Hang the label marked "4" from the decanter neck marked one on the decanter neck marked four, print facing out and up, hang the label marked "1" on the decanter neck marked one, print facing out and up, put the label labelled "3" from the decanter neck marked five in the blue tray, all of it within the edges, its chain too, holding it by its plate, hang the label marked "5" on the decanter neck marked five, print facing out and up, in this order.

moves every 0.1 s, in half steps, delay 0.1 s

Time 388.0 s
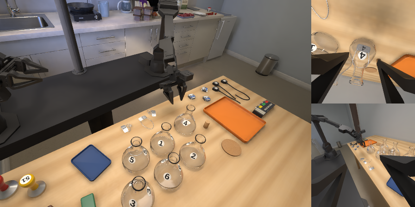C542 R415575357594524525529489405066 L540620391528588461577504563057

L431500465489458545500
L418502459491452552500
L412500457491448555500
L411498454494446555500
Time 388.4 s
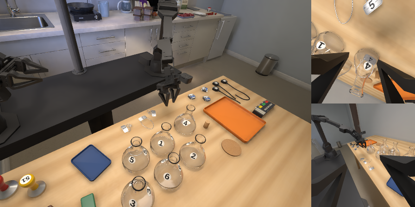C542 R415575357594524525529489405066 L529622387515592463557523579057

L411500454497446554500
L411500454500446554500
L412500457503444554500
L410498458506444553500
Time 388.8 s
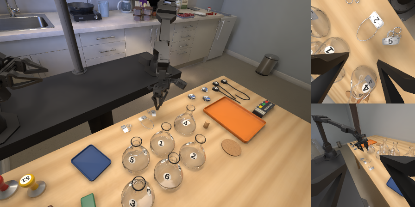C542 R415575357594524525529489405066 L516624381498594466519534592057

L410496458508444553500
L410494458510446552500
L410494458512446551500
L409496460515446551500
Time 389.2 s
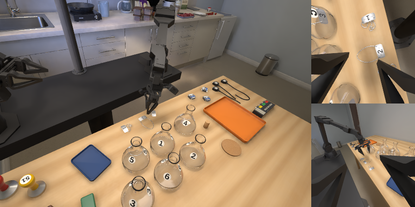C542 R415575357594524525529489405066 L502626376482593469478527594057

L412496459518446551500
L416496460519450549500
L426500461516460541500
L438508462510470529500
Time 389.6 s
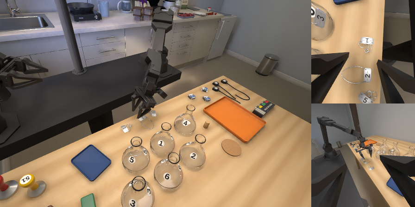C542 R415575357594524525529489405066 L488628371465590472446505584057

L451518465
L463522470498492509500
L476514475
hold
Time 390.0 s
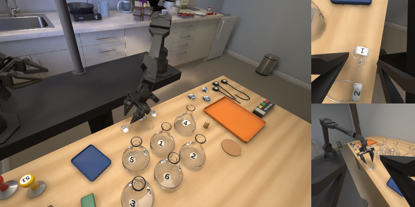C542 R415575357594524525529489405066 L481634368460588473438495578057

hold
hold
L491498482494500501500
L486516476496500499500
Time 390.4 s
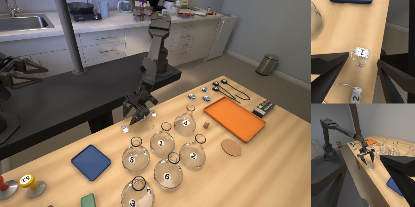C542 R415575357594524525529489405066 L481635367460588473437495578057

L483526473497500497500
L479528472
L479522475
L482518478
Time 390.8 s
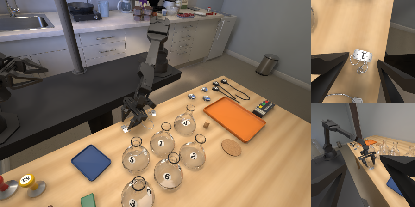C542 R415575357594524525529489405066 L479642365461588474437495578057

L487512481496500499500
L491508485497500500496
hold
L492494491497500500496
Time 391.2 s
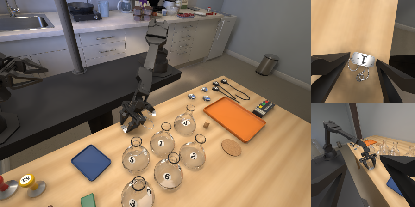C542 R415575357594524525529489405066 L478646364462589474437495577052

hold
L491494492497502500496
hold
L491494495497502500496
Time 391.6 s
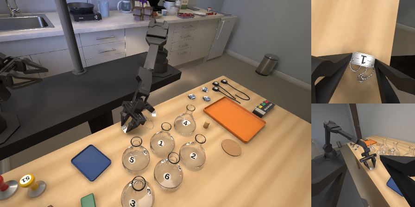C542 R415575357594524525529489405066 L478646363462589474437496577045

hold
L490494497497502500496
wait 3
L491446492493502502500
L490402490492502504500
L493366489489502504500
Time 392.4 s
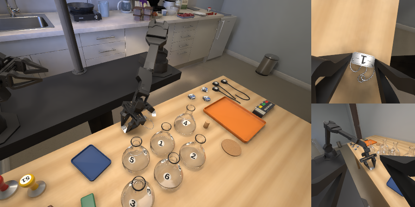C542 R415575357594524525529489405066 L478646364462589474437495578045

L497342482485502503500
L505354478479512494500
L513378474475524483500
L521398471467538471500
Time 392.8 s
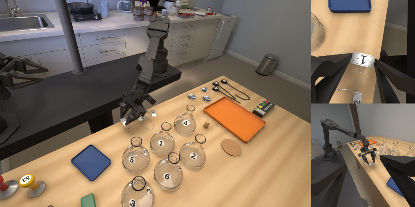C542 R415575357594524525529489405066 L478631363462588473440498580045

L528410466463548463500
L533426462464554455500
L537436461467556452500
L538444459468558451500
